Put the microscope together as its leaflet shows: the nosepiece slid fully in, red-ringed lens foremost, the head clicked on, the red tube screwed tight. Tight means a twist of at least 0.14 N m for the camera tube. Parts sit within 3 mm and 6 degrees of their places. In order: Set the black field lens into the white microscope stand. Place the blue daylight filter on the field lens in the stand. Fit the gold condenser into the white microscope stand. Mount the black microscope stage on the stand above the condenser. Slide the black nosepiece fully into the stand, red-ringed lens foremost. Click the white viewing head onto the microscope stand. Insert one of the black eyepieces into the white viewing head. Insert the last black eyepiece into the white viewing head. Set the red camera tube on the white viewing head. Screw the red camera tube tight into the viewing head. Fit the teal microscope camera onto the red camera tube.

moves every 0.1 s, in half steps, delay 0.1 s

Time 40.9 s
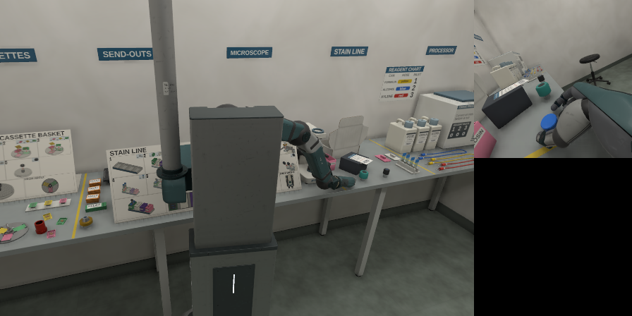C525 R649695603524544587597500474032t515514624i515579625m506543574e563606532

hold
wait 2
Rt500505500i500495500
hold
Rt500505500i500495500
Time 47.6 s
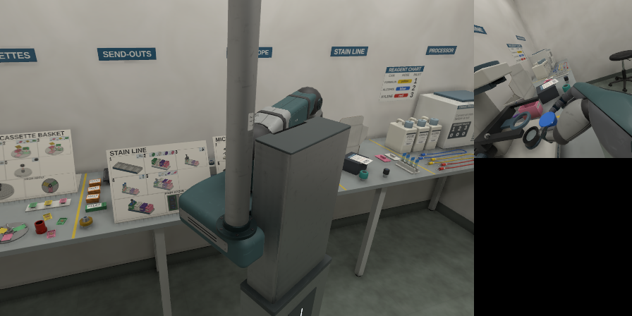C525 R609666592492543590600499509019t515522625i515568626m507544565e563567511

R500500500
hold
hold
hold
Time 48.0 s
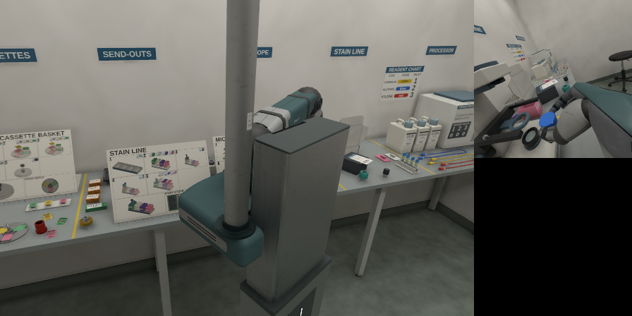C525 R610666592493543590600499508019t515522625i515568626m507544565e564567511

hold
R509516504
R517536510500502500500
R521554516
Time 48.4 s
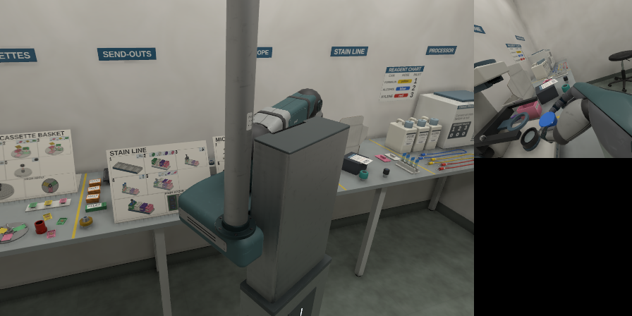C525 R611670593493543590600499508019t515522625i515568626m507544565e564571511

R522556523t501508499i501492498
R511538534502498501500t501509498i501490497
R495514544502496501500t501511498i502489497m500501499
R485504548500494500500t501512497i502488497
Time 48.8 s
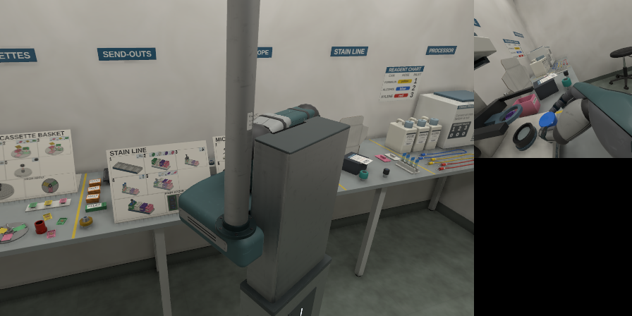C525 R613678601492542590600500509019t515522625i515567625m507544565e563583512

R485502548500494500500t501511498i502490498m500501498
R486502546500494500500t501507499i501493499m500500499
R486500546500494500500m500499500
R487502538m500499501
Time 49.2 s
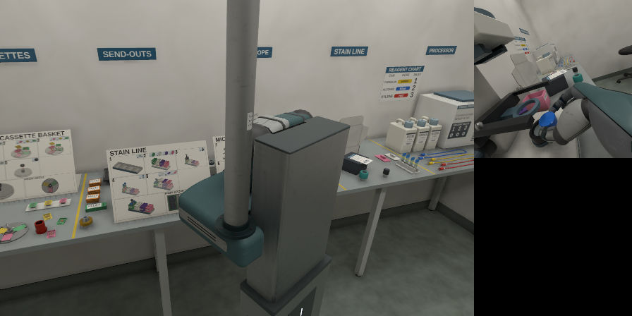C525 R610679611488543590599500514020t515522625i516568626m507545563e560589514

R489500530500496500500m500500502
R494500517
hold
hold
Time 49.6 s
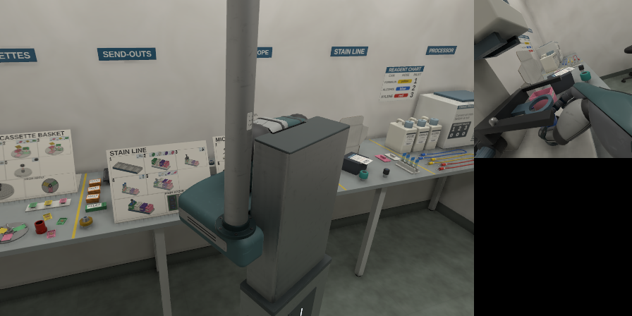C525 R608679615486543589599500515020t515522625i516568626m507545565e558592514

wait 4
R499502497
R499506497
R501508498501500498500
R501508498
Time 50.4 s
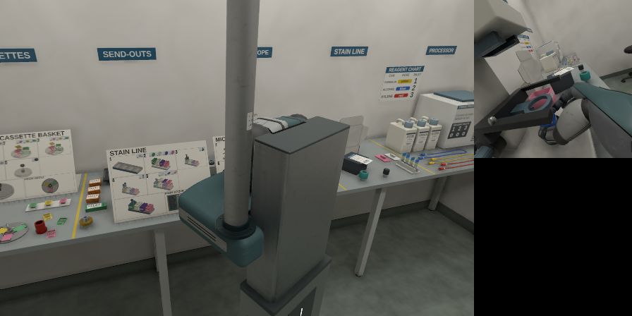C525 R608680615486543589599500515020t515522625i516568626m507545565e558593514

R500506500
hold
hold
hold
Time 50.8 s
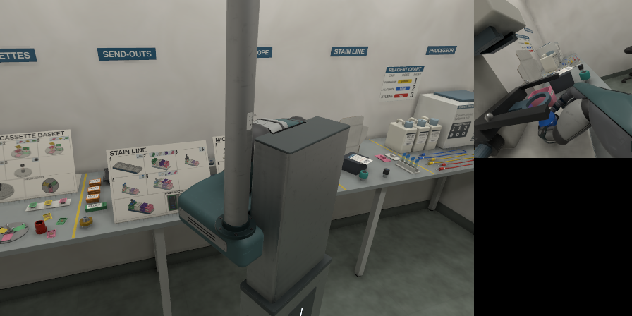C525 R608681615487542590599499515020t516522625i516568626m507545565e558594514

Rt500504499i500496499
Rt500499500i500499500
Rt500498500i500502500
Rt500496500i500504500
Rt499492500i500511500m500499502
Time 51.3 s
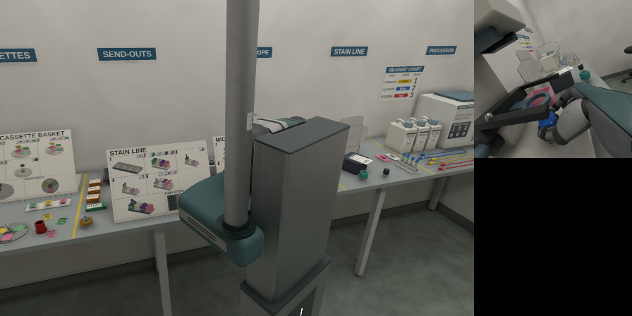C525 R608681615487542590599499515022t516520625i516569626m507545565e558594514

Rt499492500i500511500m500499505
Rt499497500i500507499m500500506
Rt500502500i500500499m500500506
Rt500503500
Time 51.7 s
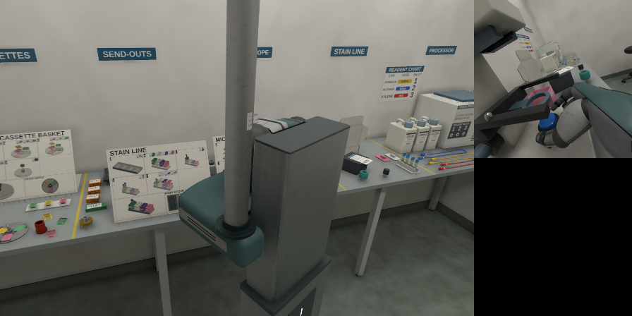C525 R608681615487542590599499515033t515514625i516579625m507544572e558594514

hold
Rm500500501
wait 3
R502498490
R504498471500502500500
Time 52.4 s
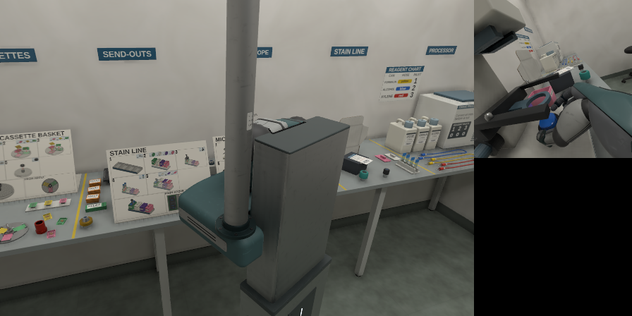C525 R609681614487543590599499515030t516516625i516578625m507544574e558593514

R507494455500504500500
R510494448500506500500
R515490443500506500500
R520486437500508500500
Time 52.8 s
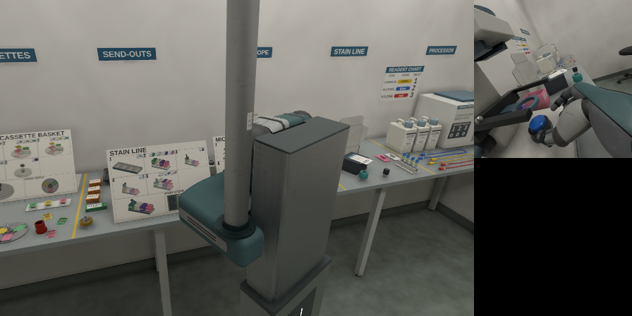C525 R611679603491543590599499511030t516516625i515578625m507544574e562585513

R519484443500508500500
R515488456500506500500
R507494475
R502498490
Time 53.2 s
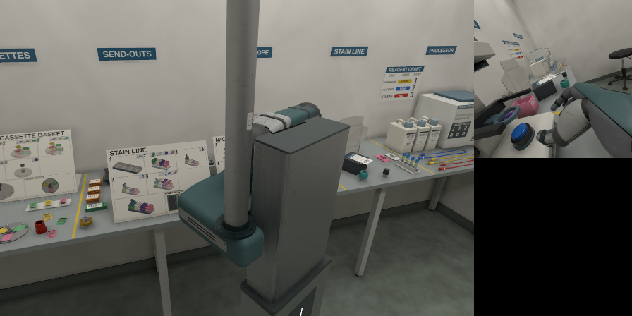C525 R614677594495543590600499507030t516516625i515578625m507544574e565579511

hold
hold
R493480492499500502500t500492500i500508501
R482458485
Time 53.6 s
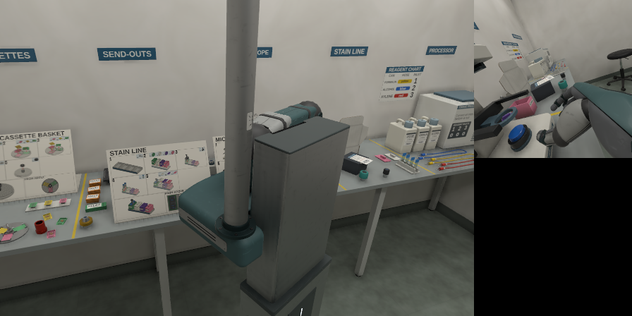C525 R614675593495543590600499506033t516514625i515580625m507544574e565577511

R470436480498498499500i500506500
R461422476496496498500
R452412476496494500500
R444408479496494500500t500499500
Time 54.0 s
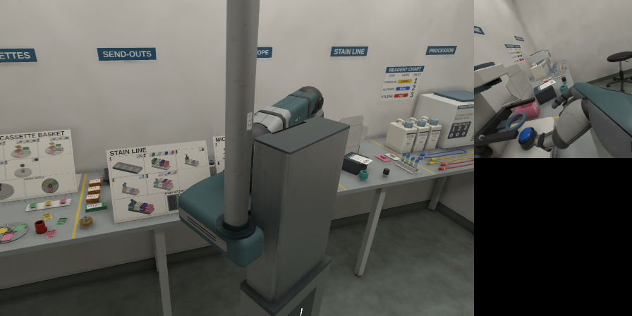C525 R606660587493545589600499509042t515508625i515586625m507544574e562558509

R437408485496492500500
R432412489496490500500
R426414493496488498500
R422418498496486498500
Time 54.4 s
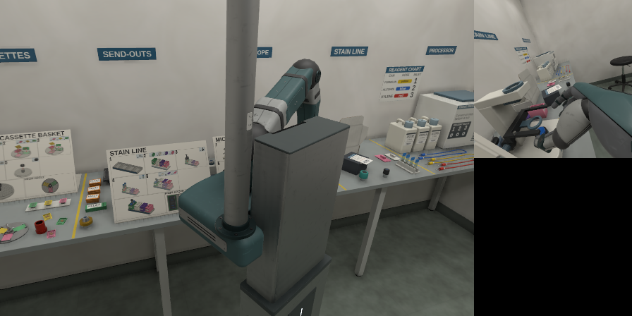C525 R595643584488547587599499514043t516507625i515586625m507544574e554537505

R416424502496486500500
R412428504496484500500
R409432507496484500500
R406438508496482498500
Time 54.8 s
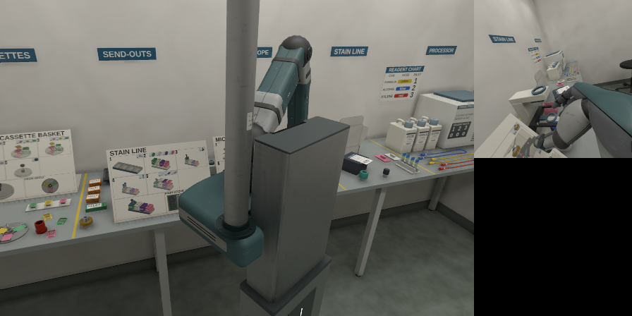C525 R577627584480550584597499524043t515507625i515586625m507544574e543521499

R403444511496480498500
R400450512496480498500
R396456512496480500500
R394460511496478500500
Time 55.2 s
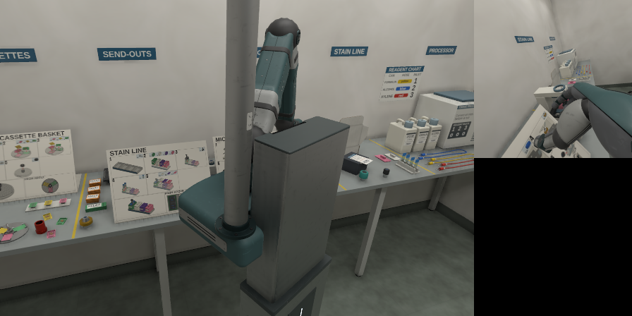C525 R557616585469553579593499537043t515507625i515586625m507544574e532512492

R393464513498478499500
R392470511498478499500
R390474510498478499500
R389478507496478498500
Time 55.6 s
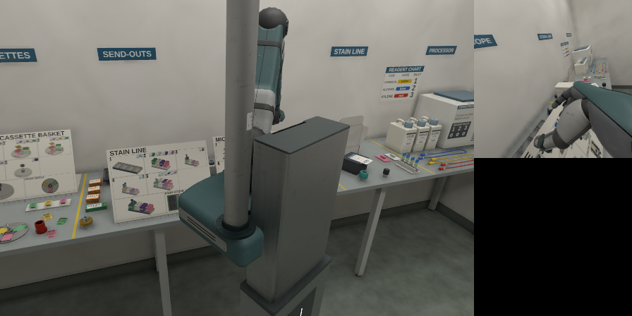C525 R531608587456555571585499553043t515507625i515586625m507544574e523507487

R388482504496476498500
R387486502498476499500
R387488497498478499500
R388490496498476499500
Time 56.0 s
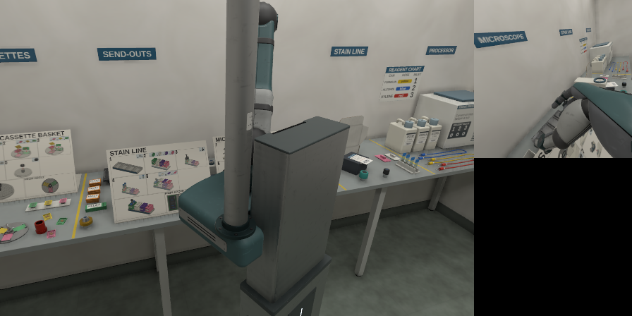C525 R511605587447557563576499565043t515507625i515586625m507544574e515505485

R387494493498476499500
R386496490498476499500
R388498487498476499500
R389500483498478499500
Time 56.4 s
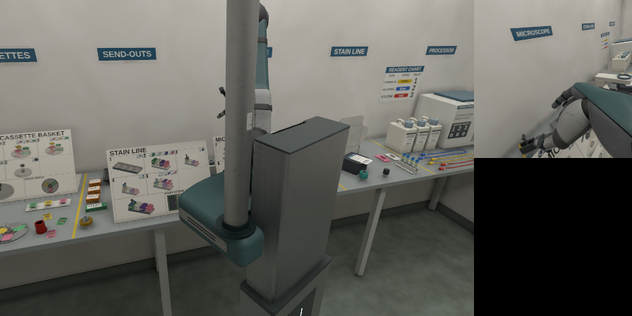C525 R487604585438558552564499577043t515507625i515586625m507544574e509504483

R389502478498478499500
R396504477500478500500
R432504485500486500500
hold
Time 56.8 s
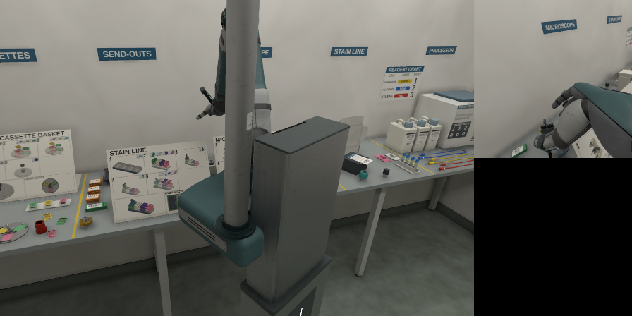C525 R465604581431559542551499586043t515507625i515586625m507544574e503505483

hold
hold
R454502486500490500500
R411506473499482497500
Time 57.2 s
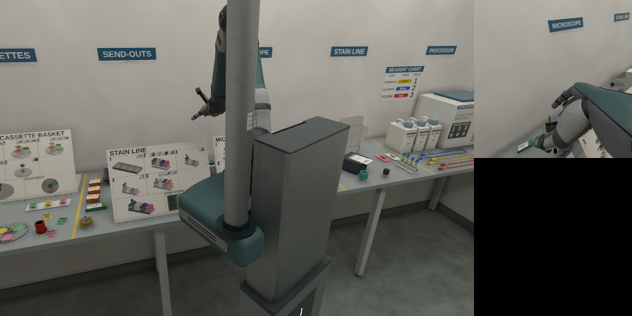C525 R463604580430559540550500587043t515507625i515586625m507544574e501505483

R397510467499478497500
R396510462498478499500
R399512457498478499500
R399512452499478497500
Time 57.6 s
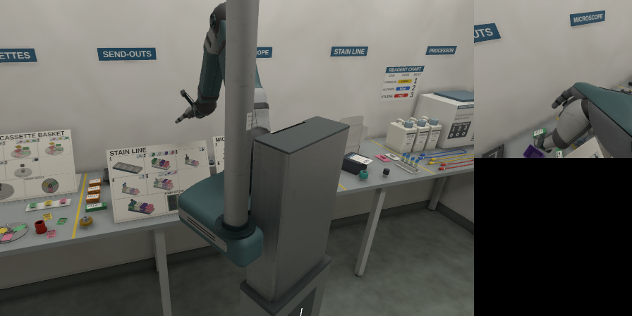C525 R442607573426561528536500593043t515507625i515586625m507544574e494507483

R400514448501478498500
R404516446500478500500
R405518442498478499500
R406522440499478497500
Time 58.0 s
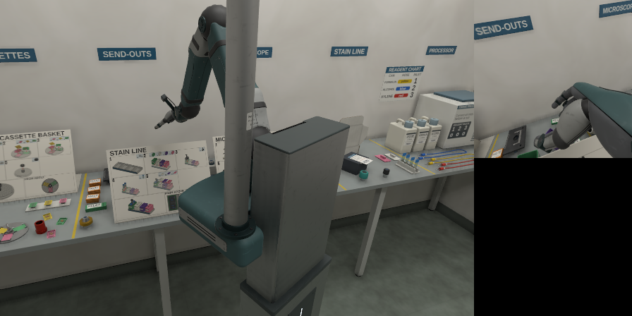C525 R421610561423562516520500598043t515507625i515586625m507544574e486509482

R410522437501478498500
R413526435498480499500
R415528431498480499500
R418530428501480498500
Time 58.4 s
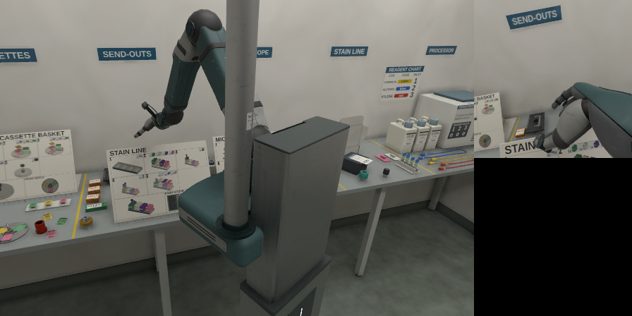C525 R402615548422563503504500600043t515507625i515586625m507544574e477513481

R421534427501480498500
R425538427501480498500
R428544426499480497500
R430548427498482499500
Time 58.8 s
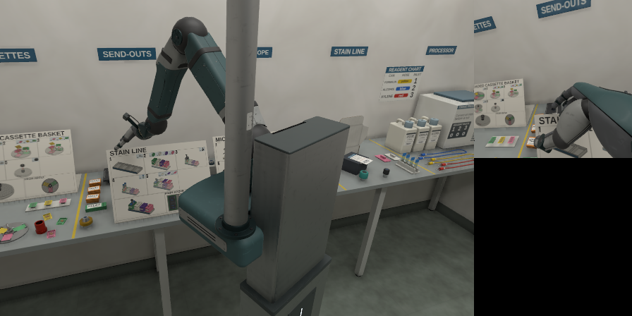C525 R384624530424565490487500599043t515507625i515586625m507544574e467518479

R435554429500482500500
R439558431501482498500
R445566433501484498500
R447574437501486498500
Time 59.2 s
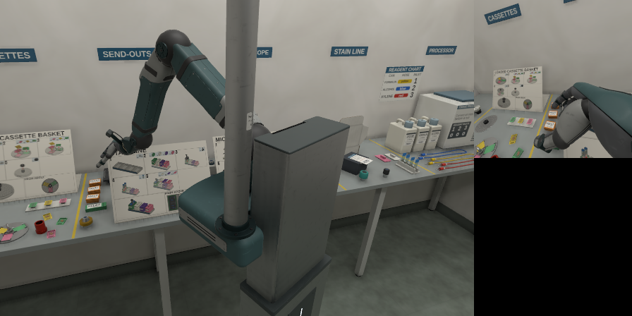C525 R373635517427565482476500597043t515507625i515586625m507544574e455528477

R452584446501488498500
R458590457499490497500
R464596468500492500500
R470600480500494500500
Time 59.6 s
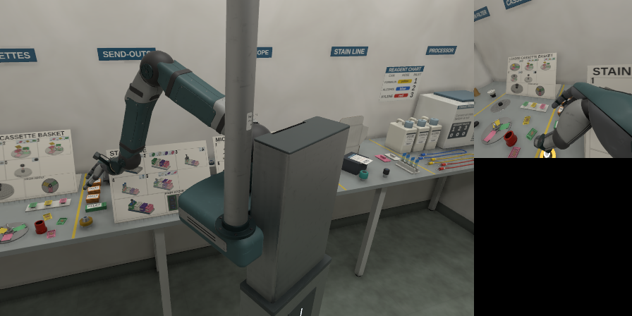C525 R362657506429566475467500594043t515507625i515586625m507544574e444544476

R479596493
R488584503
R492562507
R497540507
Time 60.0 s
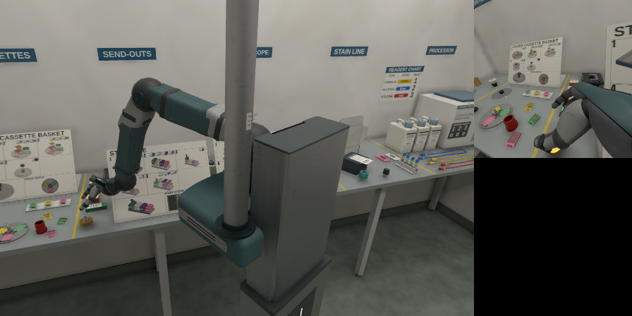C525 R358675505430566474466501594043t515507625i515586625m507544574e439561477

R500518504
hold
R501500503
R501500503501500498500
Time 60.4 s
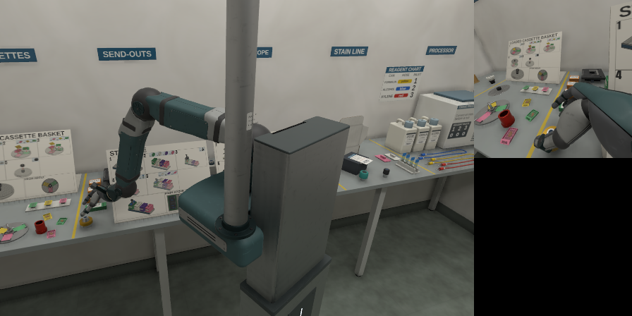C525 R358677505430566474466500594043t515507625i515586625m507544574e439564478

hold
R500498500500500500500
R500502500
R501516498
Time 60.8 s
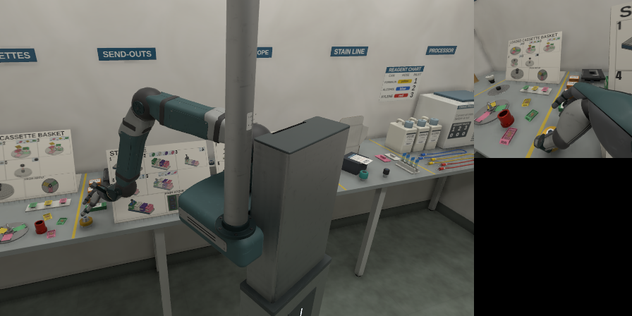C525 R358678506430567474466500594043t515507625i515586625m507544574e439564478

R501532498
R499540497
R499542497502498501500
R501540498
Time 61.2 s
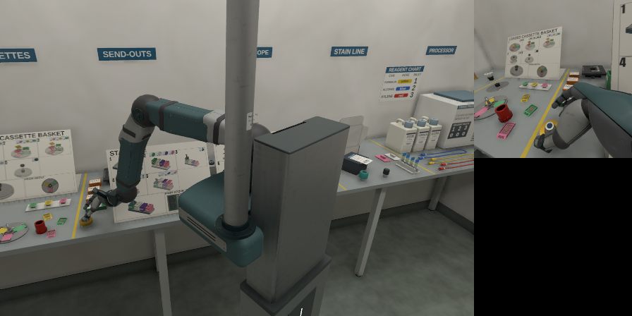C525 R358685505430567474465500594043t515507625i515586625m507544574e438571478

R500536500
R500530500
R502524501
R502514501
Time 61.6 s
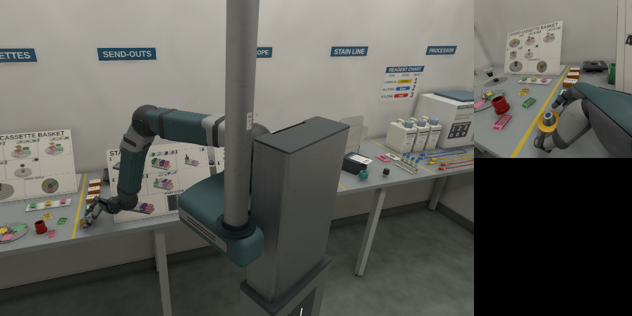C525 R358692505430567474465500594043t515507625i515586625m507544574e437578478

hold
hold
Rt500504500i500495500
hold
Ri500495500
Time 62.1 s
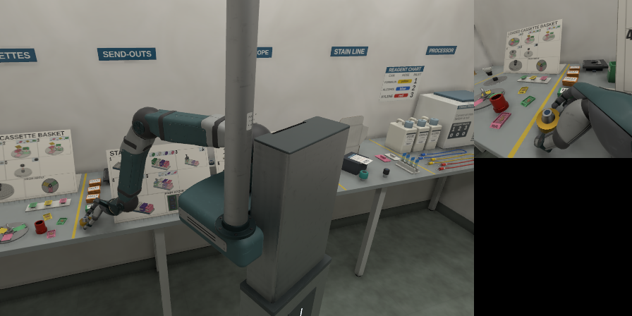C525 R358692505430567474465500594038t515510625i515582625m507544574e437578478

Rt500503500i500495500
Rt500503500i500495500
Rt500503500i500495500
Rt500503500i500495500
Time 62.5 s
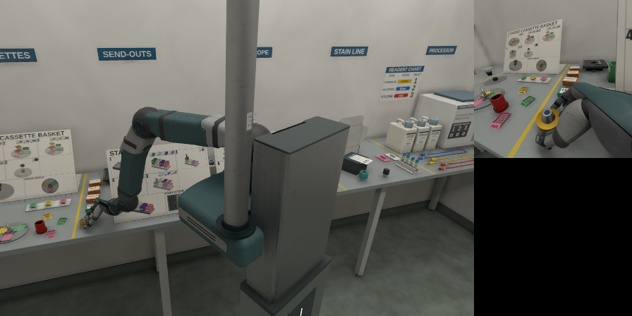C525 R358692505430567474465500594032t515514625i515576626m507544574e437578478

Rt500504500i500495500
Rt500504500i500498500
Ri500496499
Rt501510499i501489498m500500498
Rt501517497i502483496m500500497
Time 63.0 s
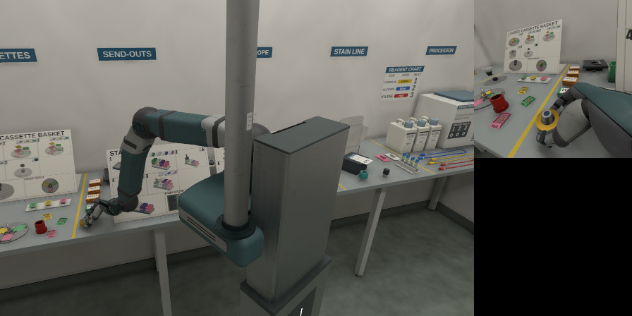C525 R358692505430567474465500594029t515515625i515574625m507544573e437578478

Rt501519497i502482496m500500497
Rt501520496i502481495m500500497
Rm500500497
Rm500500497
Ri502481496m500500497
